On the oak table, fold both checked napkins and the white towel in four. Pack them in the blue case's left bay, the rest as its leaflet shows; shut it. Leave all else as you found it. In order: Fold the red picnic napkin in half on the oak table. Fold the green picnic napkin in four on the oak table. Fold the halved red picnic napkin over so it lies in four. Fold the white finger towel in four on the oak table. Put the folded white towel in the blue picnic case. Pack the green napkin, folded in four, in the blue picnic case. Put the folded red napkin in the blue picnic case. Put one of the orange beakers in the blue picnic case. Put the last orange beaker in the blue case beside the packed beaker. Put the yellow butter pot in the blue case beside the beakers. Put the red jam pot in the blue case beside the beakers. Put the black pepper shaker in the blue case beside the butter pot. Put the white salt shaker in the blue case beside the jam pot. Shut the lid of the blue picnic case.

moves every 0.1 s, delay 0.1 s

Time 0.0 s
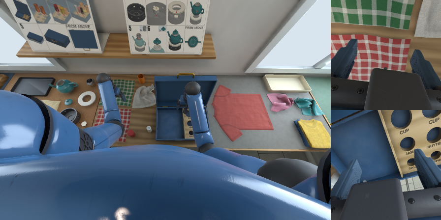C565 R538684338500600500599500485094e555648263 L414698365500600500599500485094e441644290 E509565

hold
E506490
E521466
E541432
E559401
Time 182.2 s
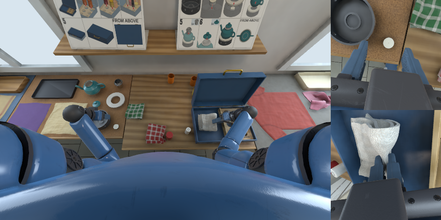C563 R592702329446584505584554502009e573649264 L410669324500594534600500500061e451652248 E500563

hold
hold
R500500500500500499500
hold
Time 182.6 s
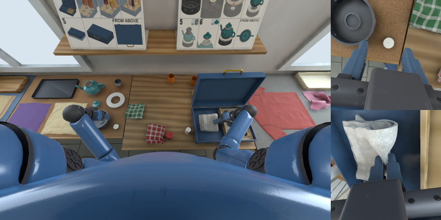C563 R594703329448585504585552501009e573649265 L410669324500594534600500500061e451652248 E500563

R500500500500500499510
R500499500500500500505
R500499499500500500527
R501499499500500499500
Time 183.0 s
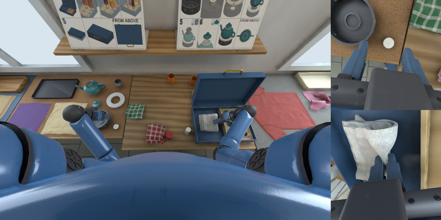C563 R594703329448585504585552501009e573649265 L410669324500594534600500500061e451652248 E500563

R501497500500501498530
R505491500502501497500
R508486500503501497531
R509483500504501496500
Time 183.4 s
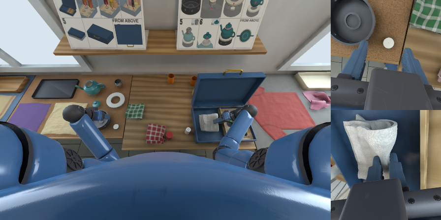C563 R595701329451587506587549502029e573650264 L410669324500594534600500500061e451652247 E500563

R507482500505501494505
R505482499505502492500
R503482499504502492500
R500484500503501492500
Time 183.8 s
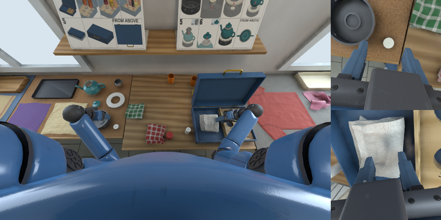C563 R598692329461591514592539503041e570651260 L410669324500594534600500500061e451652248 E500563

R497488500502501491503
R493490501501501490500
R488490500500501490500
R483491500500501491500
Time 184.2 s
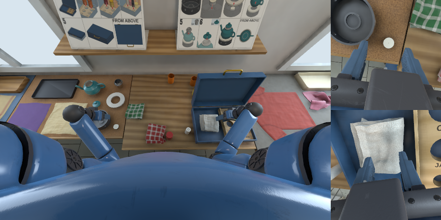C563 R596688329473595516596527502044e565652256 L410669324500594534600500500061e451652248 E500563

R481493500501501491500
R483495500501500493500
R486497500500500495503
R492499500
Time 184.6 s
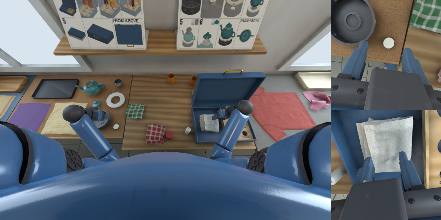C563 R588685329485597517599515501044e561652252 L410669324500594534600500500061e451652248 E500563

hold
R500500500500500500500
hold
hold
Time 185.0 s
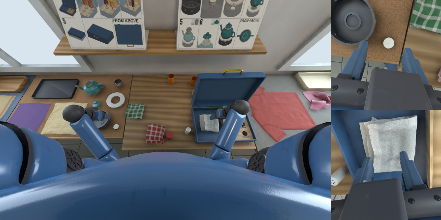C563 R587685329487598517599513501047e560652251 L410669324500594534600500500061e451652247 E500563

hold
R492499500
R483497501
R473495503500500499500
R466495504500500498500
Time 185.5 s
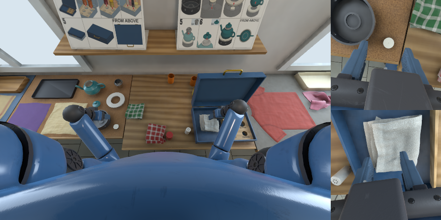C563 R582684329487598517599513501047e559652249 L410668324500594534600500500061e451652248 E500563

R462495504
R462495505501500499500
R462496505501500499500
R463497505500500499500
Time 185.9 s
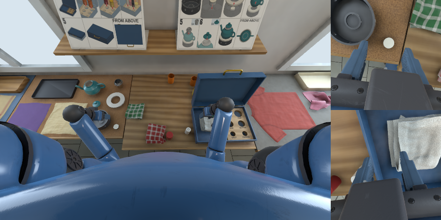C563 R566682331490598517599510501047e559652247 L410669324500594534600500500061e451652248 E500563

R463498506500500499500
R463498506500500499500
R463499506500500499500
R463499506
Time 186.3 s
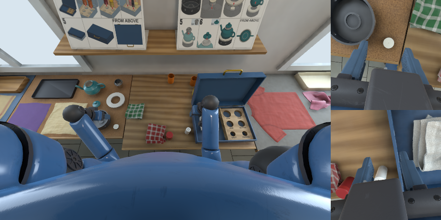C563 R547681334493598517600507501047e558652250 L410669324500594534600500500061e451652248 E500563

R463499507499500500500
R463501508
R463502509499500500500
R463502509498500500500
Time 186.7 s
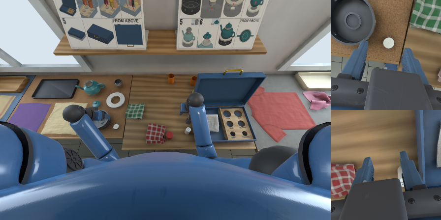C563 R531681338494599516600506500047e556652257 L410669324500594534600500500061e451652248 E500563

R463503509498500500500
R464504509498500500500
R464504510
R463505511499500501500
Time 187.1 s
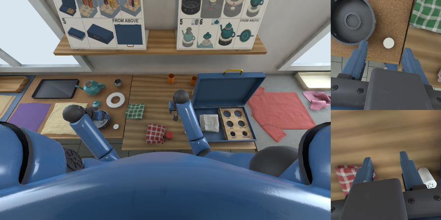C563 R514683342494599513600506500047e550650265 L410669324500594534600500500061e451652248 E500563

R463506510498500501500
R464506510498499500500
R464507510498499500500
R464507511
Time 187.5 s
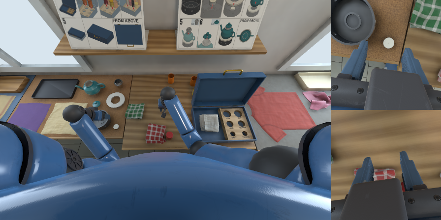C563 R500686346495599510600505501047e542647274 L410669324500594534600500500061e451652248 E500563

R465507510499500500500
R465508509498500500500
R465509509
R465509509498500500500
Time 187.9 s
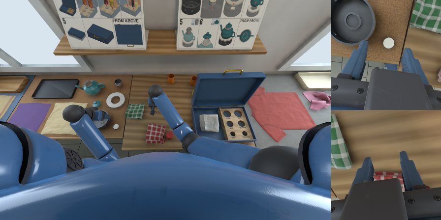C563 R485690350495600508600505500047e533641282 L410669324500594534600500500061e451652248 E500563

R466510508497500500500
R466512508497500500500
R467516508497500500500
R468517507498500500500
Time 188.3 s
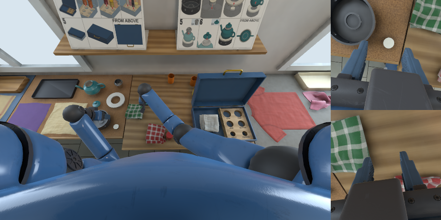C563 R469695354496600503600504500047e521631292 L410669324500594534600500500061e451652247 E500563

R474514505498500501500
R482509503
R491505502499500500500
hold
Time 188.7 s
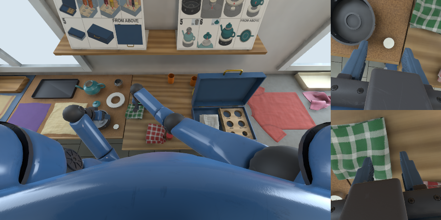C563 R460701356496600500600504500047e514622298 L410669324500594534600500500061e451652247 E500563

hold
hold
hold
hold
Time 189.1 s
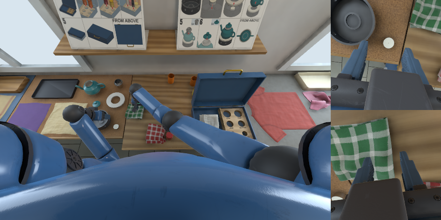C563 R459701356496600500600504500047e513621298 L410669324500594534600500500061e451652248 E500563

R500503499
R500506499
R500510499
R500513499501499500497
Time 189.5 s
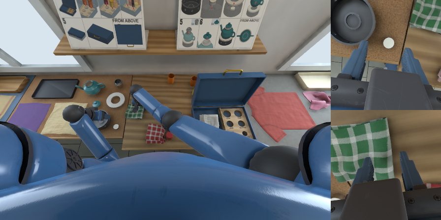C563 R459704355496600500600504500047e513620299 L410669324500594534600500500061e451652248 E500563

R500514498
R499513498
R499511499
R500508499
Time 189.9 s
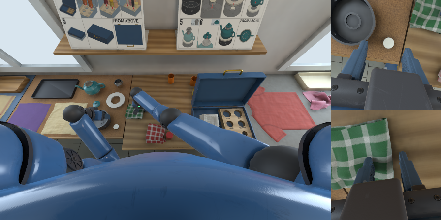C563 R459709355496600501600504501044e510617301 L410669324500594534600500500061e451652248 E500563

R500504500
hold
hold
hold
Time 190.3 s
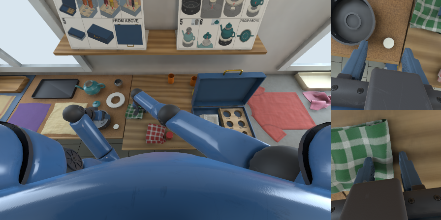C563 R459710355496600501600504501044e509615302 L410669324500594534600500500061e451652248 E500563

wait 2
R500501500
R500503500
R500503499
hold
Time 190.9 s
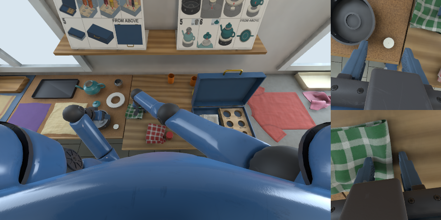C563 R459711355496600501600504501044e508611304 L410669324500594534600500500061e451652248 E500563

R501501499
hold
hold
hold
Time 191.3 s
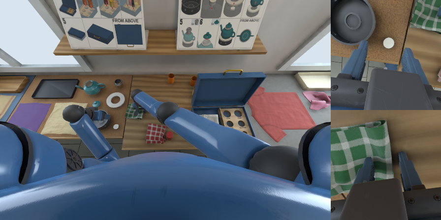C563 R459712355496600501600504501044e508612304 L410669324500594534600500500061e451652248 E500563

Re496490505
hold
hold
hold
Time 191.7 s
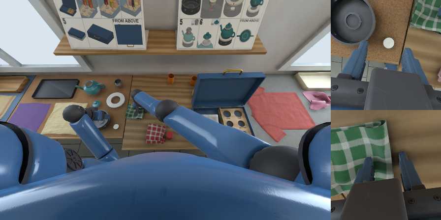C563 R459712355496600501600504501044e507609305 L410669324500594534600500500061e451652248 E500563

hold
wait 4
Re502505498
hold
hold
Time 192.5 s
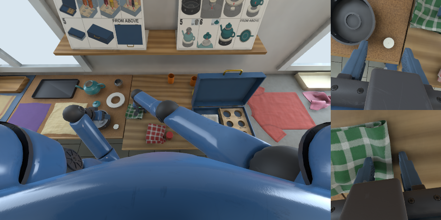C563 R459712355496600501600504501044e507610304 L410669324500594534600500500061e451652248 E500563

hold
Re499496502
hold
hold
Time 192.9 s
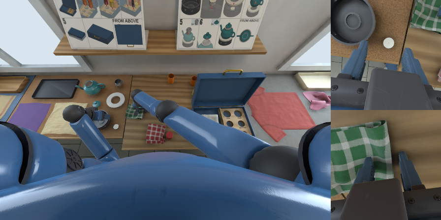C563 R459712355496600501600504501044e507609305 L410669324500594534600500500061e451652248 E500563

Re499497502
hold
hold
hold
